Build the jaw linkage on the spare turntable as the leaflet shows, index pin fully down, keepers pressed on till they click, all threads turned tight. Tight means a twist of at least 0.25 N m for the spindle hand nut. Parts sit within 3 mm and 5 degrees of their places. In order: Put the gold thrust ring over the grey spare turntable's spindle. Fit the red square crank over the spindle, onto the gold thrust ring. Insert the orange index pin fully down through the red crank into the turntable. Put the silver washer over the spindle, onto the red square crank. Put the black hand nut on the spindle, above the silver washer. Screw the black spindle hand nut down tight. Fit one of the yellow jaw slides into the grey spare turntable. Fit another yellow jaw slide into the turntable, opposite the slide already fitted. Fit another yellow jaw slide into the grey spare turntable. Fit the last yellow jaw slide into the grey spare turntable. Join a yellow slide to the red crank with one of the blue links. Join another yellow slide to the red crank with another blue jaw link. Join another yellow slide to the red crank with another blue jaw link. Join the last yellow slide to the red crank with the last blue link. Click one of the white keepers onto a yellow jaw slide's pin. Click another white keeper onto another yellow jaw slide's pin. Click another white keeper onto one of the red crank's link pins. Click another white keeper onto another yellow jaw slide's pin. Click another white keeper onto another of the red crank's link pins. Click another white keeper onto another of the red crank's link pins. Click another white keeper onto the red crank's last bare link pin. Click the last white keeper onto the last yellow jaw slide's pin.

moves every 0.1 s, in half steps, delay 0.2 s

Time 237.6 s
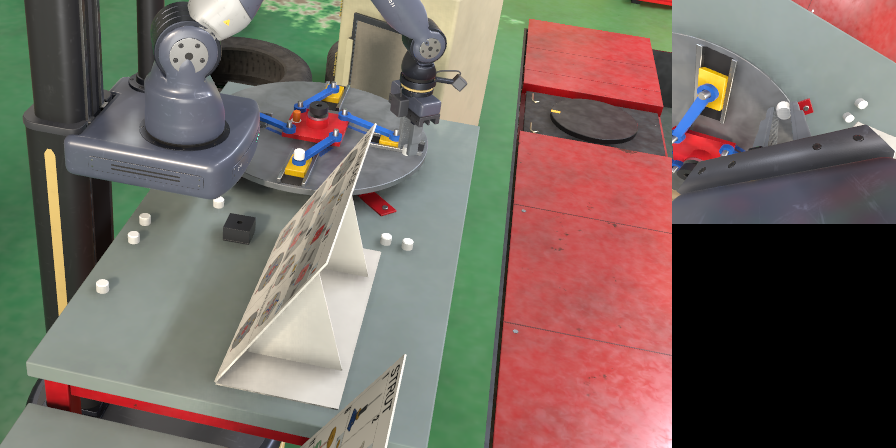C534 R558730660500600499549499413020e510604646

R484490596502502499500
R485502570
R490514542
R495520519
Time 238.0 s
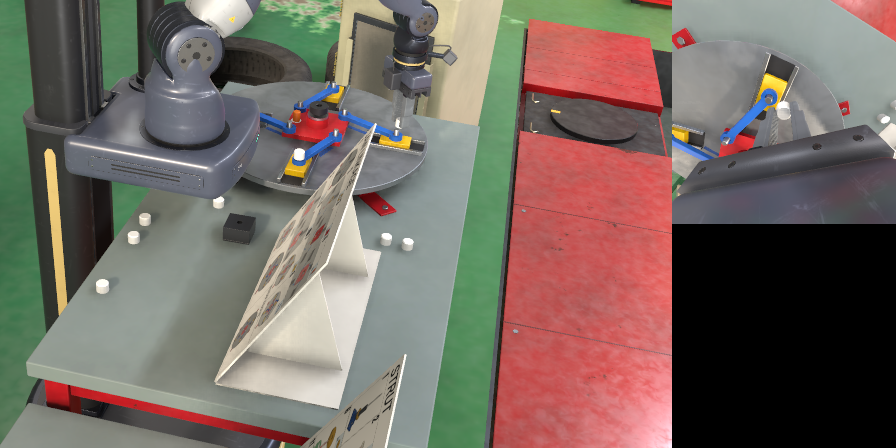C534 R555729681501600499548499412020e507606657

R498518504
hold
hold
R499498498
